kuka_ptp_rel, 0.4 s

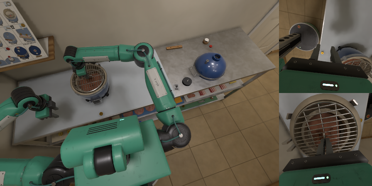R joints 105 -1 -98 73 -74 87 -17, 588 130 200, 0 0 -100, -100 -1 0, 5. L joints 123 73 -99 136 -68 99 -26, 370 310 251, 0 0 -100, 100 1 0, 35. Torso joints 577. Base. Camera 45 -76 940, 40 -11 -91, -29 -96 -1

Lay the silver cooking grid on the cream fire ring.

R: PTP_REL {A1 -1.87, A2 -0.08, A3 -1.23, A4 0.53, A5 -1.47, A6 -1.84, A7 0.42}
R: GRIP(0.3)
